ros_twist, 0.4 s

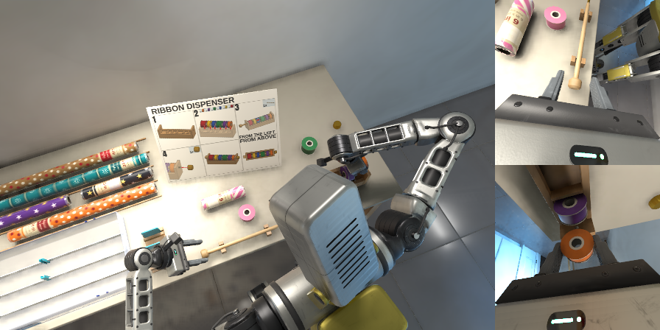R 292 -351 120, -10 -52 -85, 98 -19 0, 56. L 332 233 65, -15 -72 -68, -98 20 0, 50. Base. Camera 33 197 1145, 40 -21 -90, -53 -85 -4

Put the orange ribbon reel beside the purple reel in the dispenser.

right_twist: {linear: {x: -0.001, y: -0.003, z: -0.030}, angular: {x: 0.00, y: 0.00, z: 0.00}}
right_gripper: {position: 0.047}
left_twist: {linear: {x: 0.000, y: 0.000, z: 0.000}, angular: {x: 0.00, y: 0.00, z: 0.00}}
left_gripper: {position: 0.050}
cmd_vel: {linear: {x: 0.000, y: 0.000}, angular: {z: 0.000}}
